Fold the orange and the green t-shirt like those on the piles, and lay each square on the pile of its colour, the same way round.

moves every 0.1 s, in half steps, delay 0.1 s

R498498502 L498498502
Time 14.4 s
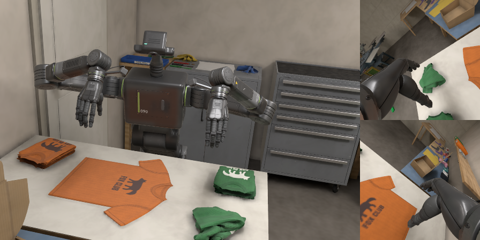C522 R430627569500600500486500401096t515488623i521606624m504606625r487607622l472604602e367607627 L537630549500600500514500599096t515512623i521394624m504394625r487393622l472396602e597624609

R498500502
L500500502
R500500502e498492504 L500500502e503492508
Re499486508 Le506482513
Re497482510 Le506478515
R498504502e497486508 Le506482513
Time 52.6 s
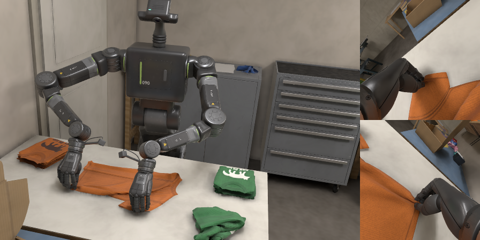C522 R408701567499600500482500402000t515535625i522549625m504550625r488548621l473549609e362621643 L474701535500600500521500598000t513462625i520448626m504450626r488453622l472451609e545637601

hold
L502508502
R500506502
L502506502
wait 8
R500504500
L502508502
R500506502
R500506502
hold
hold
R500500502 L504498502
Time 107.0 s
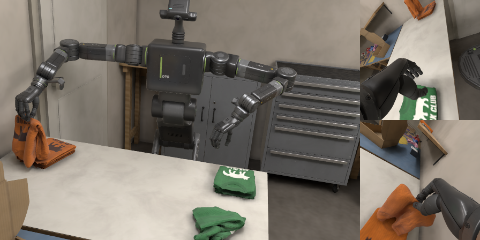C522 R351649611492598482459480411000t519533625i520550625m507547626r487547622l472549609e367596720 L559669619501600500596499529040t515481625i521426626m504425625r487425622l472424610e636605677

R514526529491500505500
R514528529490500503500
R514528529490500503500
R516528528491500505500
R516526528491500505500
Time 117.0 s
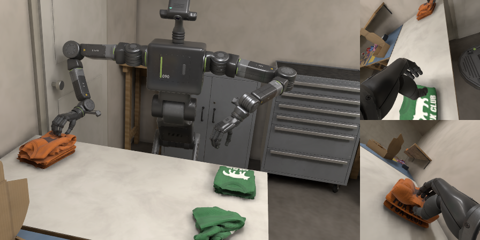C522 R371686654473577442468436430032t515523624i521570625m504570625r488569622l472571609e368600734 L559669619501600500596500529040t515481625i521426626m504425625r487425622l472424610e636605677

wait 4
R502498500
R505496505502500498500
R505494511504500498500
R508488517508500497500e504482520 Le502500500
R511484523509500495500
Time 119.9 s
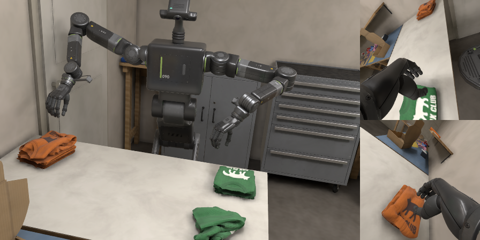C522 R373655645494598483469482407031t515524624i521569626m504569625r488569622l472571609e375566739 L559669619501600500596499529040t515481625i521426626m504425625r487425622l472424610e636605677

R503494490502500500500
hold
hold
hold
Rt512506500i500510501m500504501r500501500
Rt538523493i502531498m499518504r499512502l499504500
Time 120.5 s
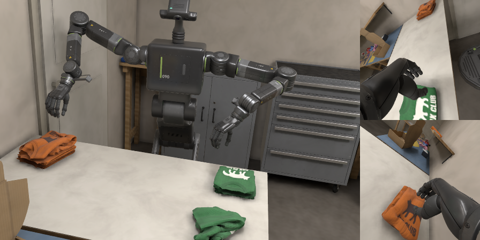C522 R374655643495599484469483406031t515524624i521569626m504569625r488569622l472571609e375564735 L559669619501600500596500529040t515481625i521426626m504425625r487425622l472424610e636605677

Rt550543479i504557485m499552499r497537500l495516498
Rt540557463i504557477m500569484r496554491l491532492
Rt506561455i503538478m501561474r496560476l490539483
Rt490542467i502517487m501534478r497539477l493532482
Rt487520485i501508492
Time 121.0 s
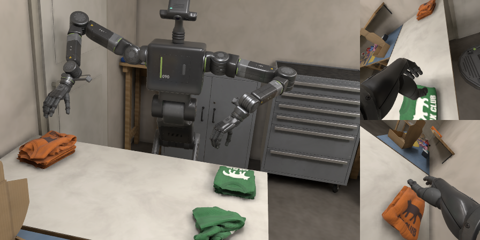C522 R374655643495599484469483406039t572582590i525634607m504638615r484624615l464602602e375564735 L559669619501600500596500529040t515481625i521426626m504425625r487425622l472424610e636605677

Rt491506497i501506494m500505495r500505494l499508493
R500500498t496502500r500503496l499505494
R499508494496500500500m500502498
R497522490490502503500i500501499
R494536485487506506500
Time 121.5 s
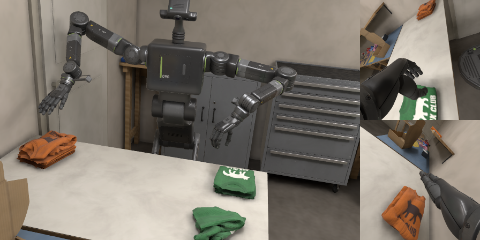C522 R374655642495598483469482407029t556604575i527643598m504653602r483644598l460622586e375566736 L559669619501600500596500529040t515481625i521426626m504425625r487425622l472424610e636605677

R494548481483506506500
R495556478481506508500t501500500
R497562476479508509500
R497566478477510509500
R498566480477508509500
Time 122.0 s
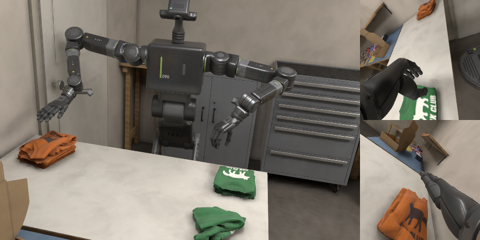C522 R372668637488594468465466413030t557603575i527644597m504653602r483644597l460623585e369586736 L559669619501600500596500529040t515481625i521426626m504425625r487425622l472424610e636605677

R500564482481504508500t498501500
R500566486485504508500
R499562488489502505500
R499552490493502505500t501500500
R499540494494502503500
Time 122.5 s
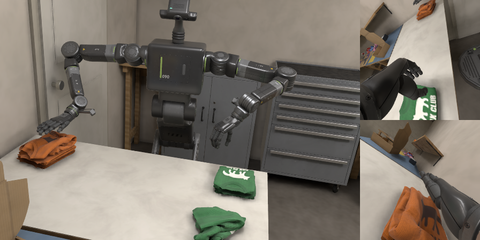C522 R371683633480587455464451421030t556604575i527644597m504653602r483644597l460623585e367603727 L559669619501600500596500529040t515481625i521426626m504425625r487425622l472424610e636605677

R500528496496502502500
R500514498t499500500
Rt498501500
R502500500
Rt500501500
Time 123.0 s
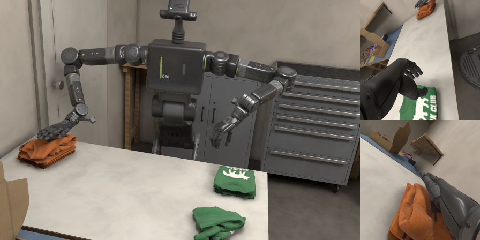C522 R371691632478585452464447423030t557603574i527644597m504653602r483644597l460623585e368609725 L559669619501600500596499529040t515481625i521426626m504425625r487425622l472424610e636605677

Rt499500500
R500500500t501500500
R500506500t499500500
R498510500t501500500
R500510500t500499500
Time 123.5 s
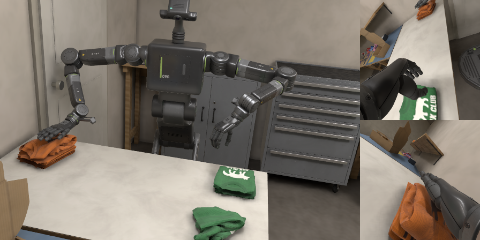C522 R371692632478585452464447423030t556604574i527644597m504653602r483644597l460623585e368609724 L559669619501600500596500529040t515481625i521426626m504425625r487425622l472424610e636605677

R500510498t499500500
R500510498t499500500
R500512500
R500512500
R500510500
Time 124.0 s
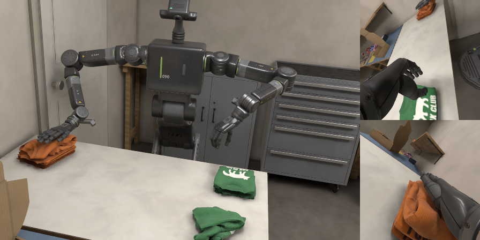C522 R371696632478585452464447423030t555604574i527644597m504653602r483644597l460623585e368611724 L559669619501600500596500529040t515481625i521426626m504425625r487425622l472424610e636605677

R500510500
R500510500
R502510498
R502510498
R500510500
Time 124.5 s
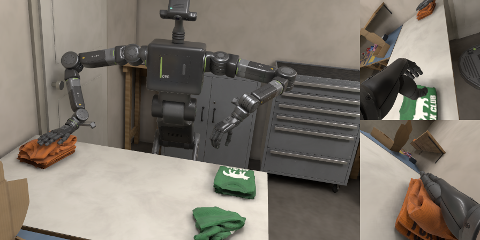C522 R371699632478585452464447423030t556604574i527644597m504653602r483644597l460623585e368613723 L559669619501600500596500529040t515481625i521426626m504425625r487425622l472424610e636605677

R498510500
R500510500
R502510500
R500510500
R500512500
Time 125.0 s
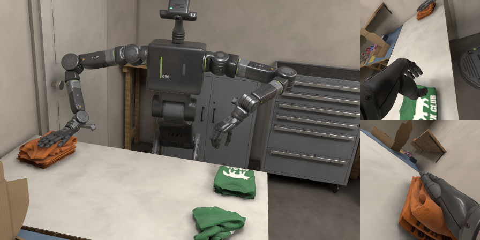C522 R371701632478585452464447423030t556604574i527644597m504653602r483644597l460623585e369616722 L559669619501600500596500529040t515481625i521426626m504425625r487425622l472424610e636605677

R500512500
R500510500
R500510498t500501500
R500512498
R500512500
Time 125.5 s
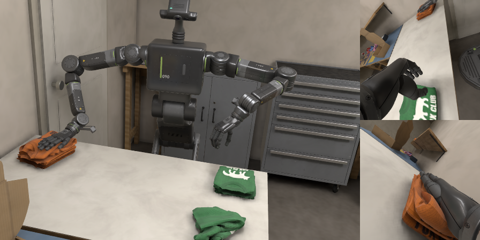C522 R371704632478585452464447423030t556604574i527644597m504653602r483644597l460623585e369618721 L559669619501600500596500529040t515481625i521426626m504425625r487425622l472424610e636605677

R500514500
R500514500498500500500l500500501
R500500498500500500500
hold
Rl501499501
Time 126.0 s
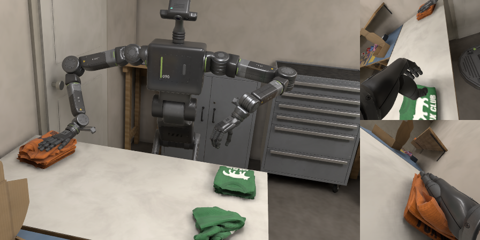C522 R371705632478585453464448423030t556604574i527644597m504653602r483644597l460624585e369618721 L559669619500600500596500529040t515481625i521426626m504425625r487425622l472424610e636605677

hold
R500502500
hold
Rt499500501
hold
R500496500498500500500l500500499
R500486500t501499500
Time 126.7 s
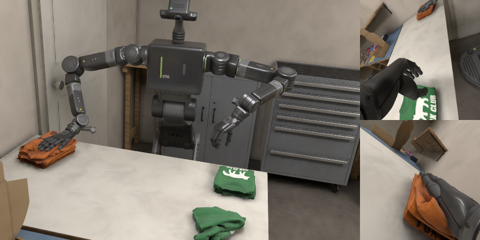C522 R371705632478585452464447423030t555604575i527644597m504653602r483644597l461623585e369618721 L559669619501600500596500529040t515481625i521426626m504425625r487425622l472424610e636605677

R498474500l499500500
R496462500t501500500
R492452503
R489448505t499501500
R479454509
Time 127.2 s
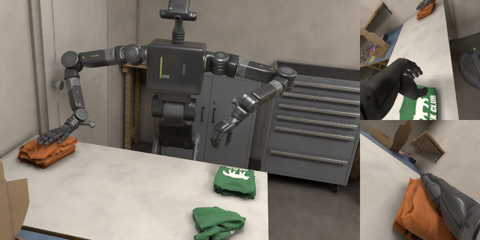C522 R369696633478585452464447423030t556603575i527644597m504653602r483644597l460623585e368613723 L559669619501600500596499529040t515481625i521426626m504425625r487425622l472424610e636605677

R467464514
R458478519
R454492522t501500500
R456504519
R462514517500500502500
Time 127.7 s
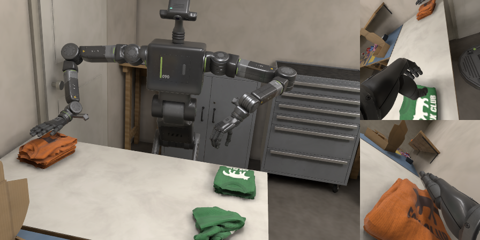C522 R361690636478585451464447423030t556604575i527644597m504653602r483644597l460623585e367604728 L559669619501600500596500529040t515481625i521426626m504425625r487425622l472424610e636605677

R473518511
R483516508t498501500
R490510503
hold
Rt501500500
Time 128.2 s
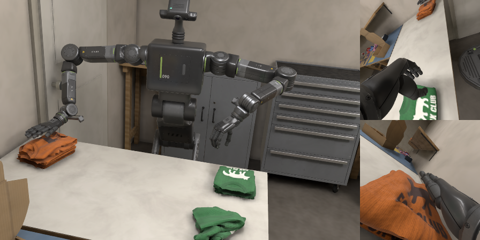C522 R354694640477584451465446423030t556604574i527644597m504653602r483644597l460623585e367604728 L559669619501600500596499529040t515481625i521426626m504425625r487425622l472424610e636605677

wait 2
Rt499500500
R500502500t498501500
R500508500
R500512500t500501500
R500510498t499500500
R500510498t501500500
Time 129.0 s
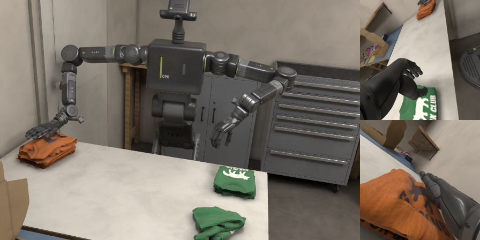C522 R354695640477584451465446423030t556604574i527644597m504653602r483644597l460623585e367606727 L559669619501600500596499529040t515481625i521426626m504425625r487425622l472424610e636605677

R502510500t499500500
R502510500t501500500
R500510500t499500500
R500510500
R500510500
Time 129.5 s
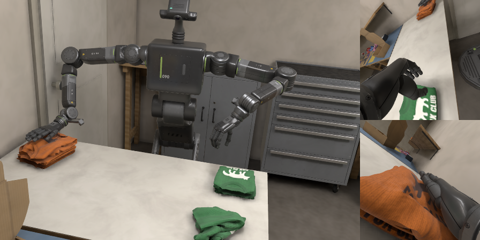C522 R354698640477584451465446423030t557604574i527644597m504653602r483644597l460623585e368608726 L559669619501600500596499529040t515481625i521426626m504425625r487425622l472424610e636605677

R500510498
R500510498
R500510498
R500510500
R502510500
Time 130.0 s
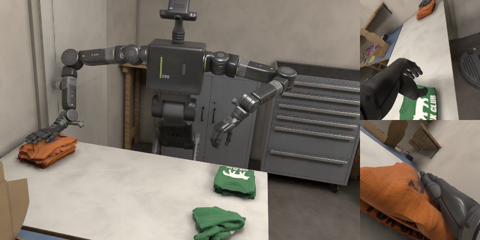C522 R354701640477584451465446423030t555604574i527644597m504653602r483644597l460623585e368610726 L559669619501600500596499529040t515481625i521426626m504425625r487425622l472424610e636605677

R502510500
R500510498
R500510500t501500500
R500510500
R500510500
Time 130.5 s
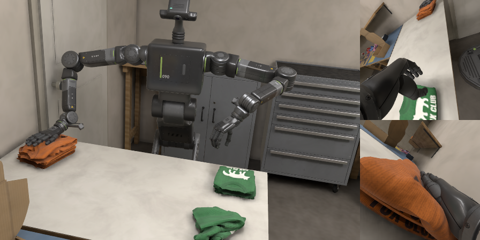C522 R354704640477584451464446423030t555604574i527644597m504653602r483644597l460623585e368613725 L559669619501600500596500529040t515481625i521426626m504425625r487425622l472424610e636605677

R500512498502500498500
R500512498
R500514500
R500516500
R500500498
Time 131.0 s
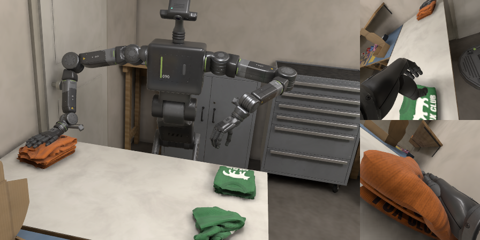C522 R354706640478585452464447423030t556604574i527644597m504653602r483645597l460623585e369614724 L559669619501600500596500529040t515481625i521426626m504425625r487425622l472424610e636605677

hold
hold
hold
R500502500t500499501
hold
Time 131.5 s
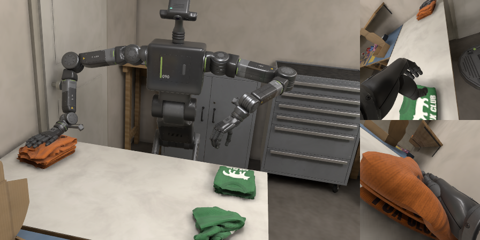C522 R354706640478585452464447423030t556604574i527644597m504653602r483645597l460623585e368614724 L559669619501600500596500529040t515481625i521426626m504425625r487425622l472424610e636605677

hold
hold
hold
R502490500
R502476500500500502500
R502460498t500501500
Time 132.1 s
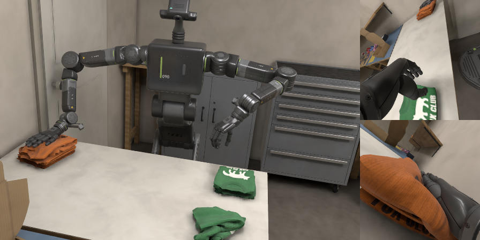C522 R354704640478585452464448423030t556603575i527644597m504653602r483645597l460623585e368613725 L559669619501600500596500529040t515481625i521426626m504425625r487425622l472424610e636605677

R502446498
R502438498500500500500
R503434496504500498500t500500499
R506434487510500497500t499500500
R510434481513500494500t499500500
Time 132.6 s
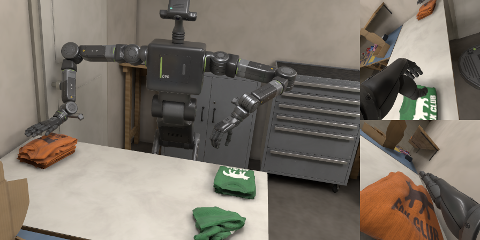C522 R355690639478586454463449422031t557603574i527644597m504653602r483645597l460623585e367602729 L559669619501600500596499529040t515481625i521426626m504425625r487425622l472424610e636605677

R513436474513500494500t499501500
R515438470513500494500t498501500
R516440468515500492500t499501500
R516442468515500492500t501500500
R514440468515504492500t501500500
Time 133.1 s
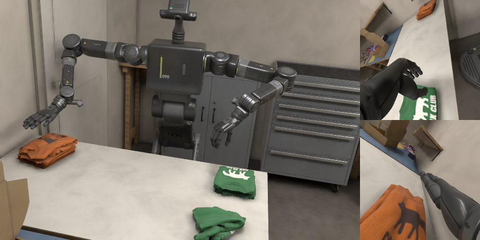C522 R358676633483592464461460417030t555604574i527644597m504653602r483645597l460623585e368593732 L559669619501600500596499529040t515481625i521426626m504425625r487425622l472424610e636605677

R514438468519508490500t501500500
R514440470521512489500
R517442472523512487500t501499500
R515448474521512487500t499500500
R513454476519510490500t498501500
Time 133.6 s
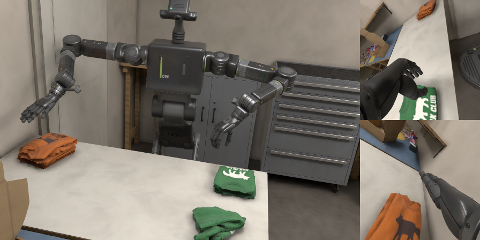C522 R362659625490598483451480415031t558603574i527644597m504653602r483645597l460623585e367593730 L559669619501600500596499529040t515481625i521426626m504425625r487425622l472424610e636605677

R510466483513508492500t498501500
R509476489509504495500
R505486493t499500500
hold
R500498500
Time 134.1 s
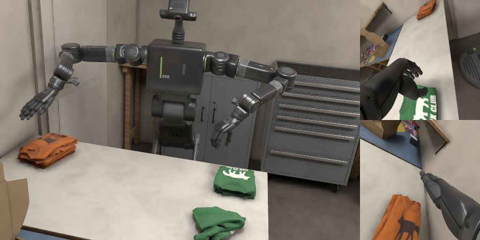C522 R364652622495600492446491416030t556604574i527644597m504653602r483645597l460623585e367601725 L559669619501600500596499529040t515481625i521426626m504425625r487425622l472424610e636605677

hold
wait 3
Rt511492504i499495505m500498502r500500501
Rt523468520i497488512m500487511r501495506l501499501
Rt515438538i495473522m500472518r502486512l504494507
Rt481414546i496473520m500465519r504472520l508488513
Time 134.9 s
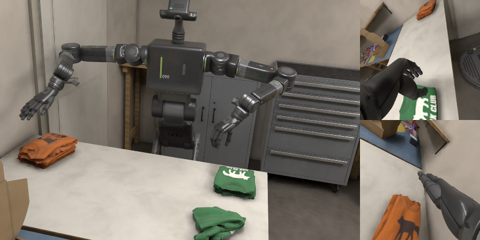C522 R364652623495600492446491416034t566596579i526639602m504650605r483644598l460623586e367601725 L559669619501600500596499529040t515481625i521426626m504425625r487425622l472424610e636605677

Rt442412532m500472512r504468518l510486513
Rt448445515i499485507m500480506r503477512
Rt464469499m500488502r501488505l504496503
Rt486488497l502496503
hold
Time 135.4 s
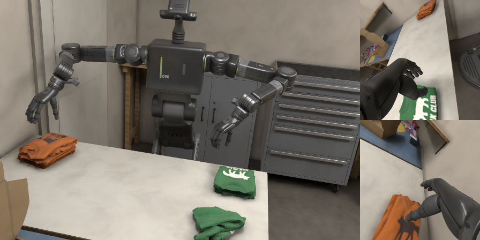C522 R364652623495600492446491416096t525496626i522609623m504611625r487609621l470608600e367601725 L559669619501600500596499529040t515481625i521426626m504425625r487425622l472424610e636605677

Rt497497499
B507501500
B520503500
B535505500
B547506500
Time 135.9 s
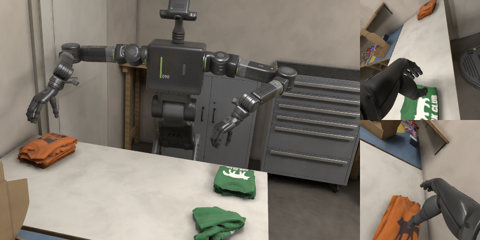C522 R364652621495599491446490417096t515488623i521606624m504606625r487607622l472605602e367601721 L559668617501600499596500529040t515481625i521426626m504425625r487425622l472424610e636605673

B554507500
B555507500
B550506500
B539505500
B526504500
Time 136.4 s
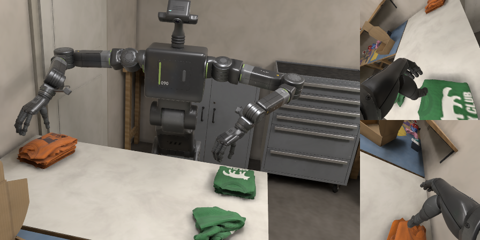C522 R364653590495600493446491416096t515488623i521606624m504606625r487607622l472605602e366601694 L558670587501600500596499529040t515481625i521426626m504425625r487425622l472424610e635605646

B511502500
hold
hold
hold
hold
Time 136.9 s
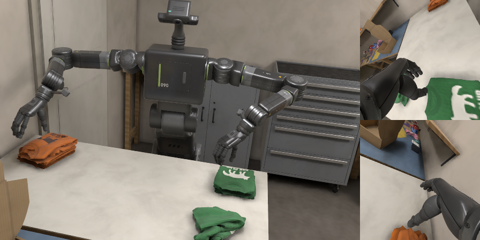C522 R364652585495600492446491416096t515488623i521606624m504606625r487607622l472605602e367600688 L559669581501600500596500529040t515481625i521426626m504425625r487425622l472424610e636605639

hold
hold
hold
hold
R508496501500494500500t500502500i500494501m500497500r500498500l500498501 L502492486500496502500t500498500i500502500m500503500r500502500l500501500
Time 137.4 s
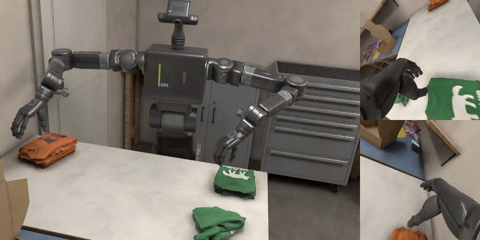C522 R364653584495600492446491416096t515488623i521606624m504606625r487607622l472605602e367601687 L558669581501600500596499529040t515481625i521426626m504425625r487425622l472424610e636605639

R518494498500486500500t500508501i500488501m500492500r500492500l500494503 L502488466498492502500t500495499m500501499l500502500
R530492494500478500500t500513501i500485501m500487500r500488500l500492504 L501482443498486502500t501489498i500505499m500502499
R537490493500474500500t500514501i500494500m500488500r500488500 L500478430498482504500t500499500i500501500m500501500
R546490494500470500500t500507500i500495500m500495500r500490500l500496502 L498478420497478506500
R550490496500466500500i500499500r500495500l501494503 L496480416497476506500
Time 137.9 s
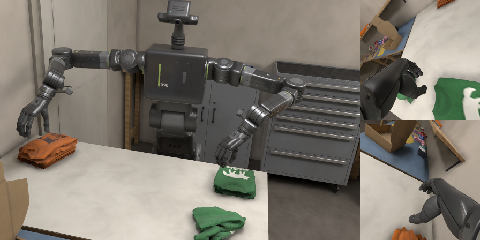C522 R369651584496600492458491410078t515500624i521592625m504594625r487596622l472597606e367600688 L558666571498600499593502538030t516473624i521430625m504427625r487427622l472425610e634606634

R554492495500464500500t500507500i500494500m500498500r500497500 L493482412497476504500
R558492495500464500500t500502500i500499500m500496500 L491486412497476504500
R560496495500466498500 L489492413497478504500
R562496497500466498500 L487496413497478506500e468508453
R566498500496466498500 L481500414495476507500e464506450
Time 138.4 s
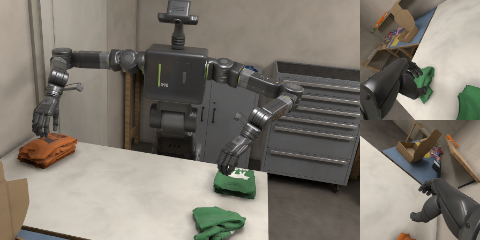C522 R384649583499600491488491401069t515506624i521589625m504590625r487590622l473591608e367601687 L556662548494600496582507556034t515478625i521428625m504428625r487427622l472425610e627610623

R569498502494468499500 L474504415493476505500
R573500505494470499500 L464510418493478505500
R573498507494472499500 L460512420495478505500
R567498508494476499500 L459514430495480505500
R557500507494478499500 L463514442494484503500
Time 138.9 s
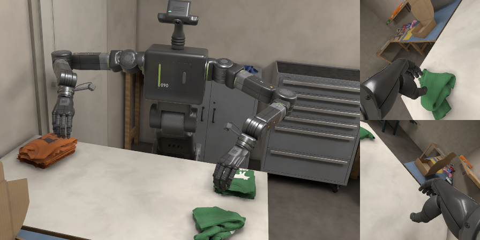C522 R402649583502599486516486402070t515505624i521589625m504589625r487590622l473591608e367603686 L549664526490599491569514571034t515478625i521428625m504428625r487427622l472425610e615613610

R545500507496484498500 L471514457494488503500
R533498504498488498500 L479510472496492500500
R519496504498494500500 L490504487498494500500
L498500496
R500498502
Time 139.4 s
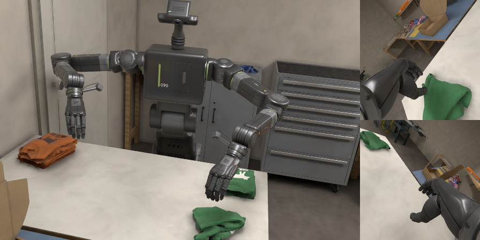C522 R412650584505599484529483406070t515505624i521589625m504589625r487590622l473591608e367606684 L542667515489599487561517577034t515478625i521428625m504428625r487427622l472425610e607616603

hold
hold
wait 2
R500496504 L504498502
hold
hold
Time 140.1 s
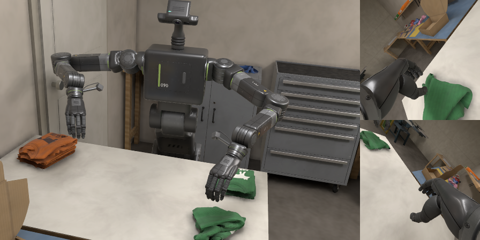C522 R412649584505598483529483406070t515505624i521589625m504589625r487590622l473591608e367605684 L542667515490599487561517578034t515478625i521428625m504428625r487427622l472425610e607616603

R502498502
L500498502
hold
Lt500502500i500498500m500501500
Lt500509501i499490502m500508496r501506498l500502499
Lt500520501i497479501m501522479r501519486l503515495
Lt500526500i495471499m502528459r502530466l506530481
Lt500525498i495478497m502519459r502526453l506532463
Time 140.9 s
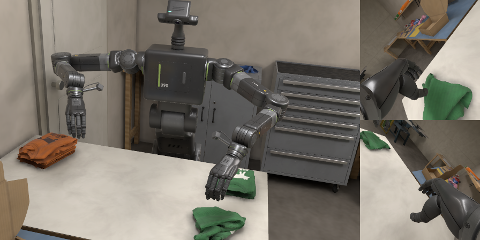C522 R412649584505598483529483406070t515505624i521589625m504589625r487590622l473591608e367605685 L542667515489599487561517578043t515486626i520418627m504438619r488435618l473430608e607616603

Lt500517497i497486497m501507474r502512461l503521459
Lm501500488r501502478l501506472
Lm500500495l500500489
Lm500500496l501500497
L501498506500502500500t500490501i500505501m500500498r500500498l500499496
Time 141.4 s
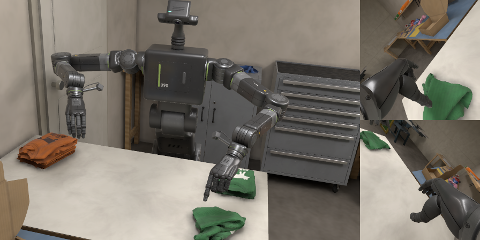C522 R412649584505598483529483406070t515505624i521589625m504589625r487590622l473591608e367605685 L542667515489599487561517578071t515512623i515394624m506457576r490460568l478462563e607616603

L501498512498506498500t500484502i500511502r500500499
L500500520498508496500t500485501i500512501
L501500526497512494500t500488500i500508499
L500502532497514494500t500489499
L500502534497516492500t500487500i500506499e515490510
